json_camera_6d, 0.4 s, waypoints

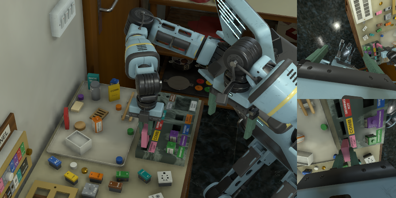R -10 110 1641, -3 77 64, 98 17 -14, 19. L 211 58 1214, -3 76 65, -68 -49 54, 110. Base. Camera 1255, 3 -76 -64
{"right": {"position": [-0.010, 0.110, 1.641], "rotation": [0.218, -0.622, 0.752, 0.975, 0.166, -0.145], "gripper": 0.019}, "left": {"position": [0.211, 0.058, 1.214], "rotation": [-0.732, 0.422, -0.535, -0.681, -0.491, 0.543], "gripper": 0.110}, "base": [0.000, 0.000, 0.000]}

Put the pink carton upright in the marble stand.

{"right": {"position": [-0.011, 0.128, 1.656], "rotation": [0.226, -0.622, 0.750, 0.974, 0.164, -0.157], "gripper": 0.016}, "left": {"position": [0.211, 0.058, 1.214], "rotation": [-0.732, 0.422, -0.535, -0.681, -0.491, 0.543], "gripper": 0.110}, "base": [0.000, 0.000, 0.000]}
